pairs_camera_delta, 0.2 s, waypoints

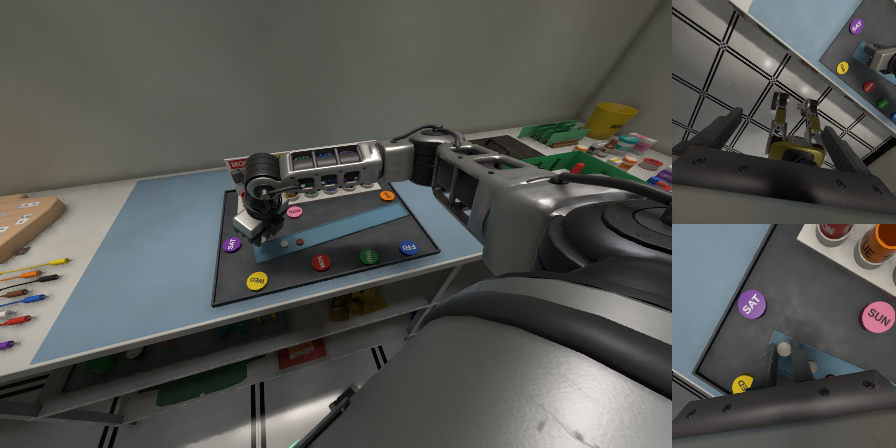R -180 32 541, -29 53 80, 51 -61 60, 19. L -282 32 91, 0 70 72, 80 -43 42, 110. Base. Head -37 46. Camera 461, 0 -70 -72

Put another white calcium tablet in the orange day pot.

R: position x=-4 y=-37 z=+16 rotation rx=+0.0 ry=+6.5 rz=+6.8 grip=-2 | L: position x=+0 y=+0 z=+0 | base forward=+0 left=+0 turn_left=+0.0 | head pan=+0.1 tilt=+0.0
